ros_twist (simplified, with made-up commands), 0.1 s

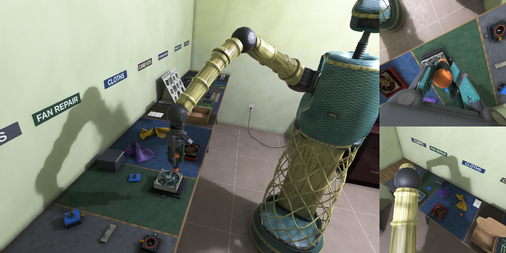R 876 -515 236, 0 0 -100, 95 -30 0, 31. Base. Camera 1503 0 858, -71 -51 -48, -60 79 6

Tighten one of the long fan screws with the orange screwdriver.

twist: {linear: {x: 0.003, y: 0.004, z: 0.003}, angular: {x: 0.00, y: 0.00, z: 2.14}}
gripper: {position: 0.000}
cmd_vel: {linear: {x: 0.000, y: 0.000}, angular: {z: 0.00}}
